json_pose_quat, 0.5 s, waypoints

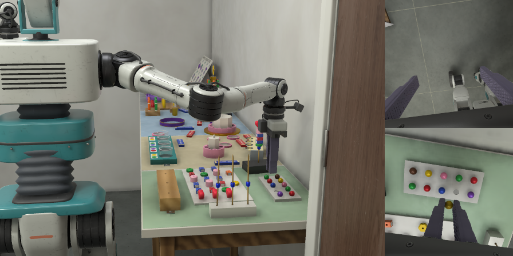R 8 -691 83, 0 -1 -100, -100 1 0, 17. L 406 172 312, 0 0 -100, 0 -100 0, 128. Base. Camera -1308 -262 556, 96 -13 -24, -13 -99 0
{"right": {"position": [0.008, -0.691, 0.083], "rotation": [0.001, 0.704, -0.710, 0.003], "gripper": 0.017}, "left": {"position": [0.406, 0.172, 0.312], "rotation": [0.000, 1.000, 0.001, 0.000], "gripper": 0.128}, "base": [0.000, 0.000, 0.000]}

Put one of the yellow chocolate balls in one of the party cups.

{"right": {"position": [0.152, -0.575, 0.098], "rotation": [0.001, 0.704, -0.710, -0.001], "gripper": 0.014}}
